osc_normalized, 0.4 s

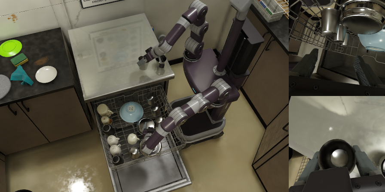R 435 -146 964, 48 -34 -81, -82 -51 -27, 73. L 474 165 664, -42 -79 -45, 90 -43 -9, 82. Base. Camera 753 857 2241, -16 -50 -85, -95 31 0

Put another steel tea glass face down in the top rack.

[0.094, 0.389, -0.062, 0.319, -0.286, 0.051, -0.35, 0.275, -0.025, 0.553, -0.310, -0.132, 0.125, -0.75, 0.000, 0.000, 0.000]
